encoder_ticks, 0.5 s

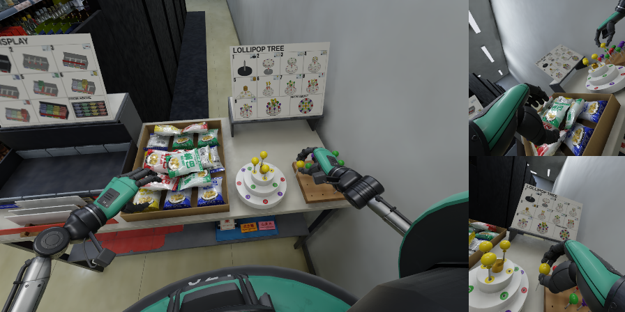R joints -34 40 7 120 8 -24 57, 407 -316 161, 45 26 -86, 88 -31 37, 19, tips 15 31 124, 24 65 125, 6 65 124, -10 42 56, -22 42 51. L joints -26 23 4 121 75 -39 -58, 387 161 187, 44 -36 -82, -62 54 -57, 64, tips 15 -7 124, 21 -86 125, 4 -86 125, -12 -87 121, -27 -89 109. Torso joints 427. Base. Camera 77 -16 676, 62 -13 -77, -21 -98 0
1656,2498,2123,3415,2134,1775,2694,19,15,31,124,24,65,125,6,65,124,-10,42,56,-22,42,51,1756,2306,2093,3424,2906,1605,1388,64,15,-7,124,21,-86,125,4,-86,125,-12,-87,121,-27,-89,109,427,0,0,2048

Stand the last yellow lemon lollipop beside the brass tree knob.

1809,2550,1990,3437,2183,1693,2661,4,16,43,121,23,59,123,6,59,122,-11,44,55,-21,41,52,1755,2306,2093,3425,2906,1605,1387,63,16,-8,124,21,-87,125,3,-86,125,-12,-87,121,-27,-89,109,427,0,0,2048
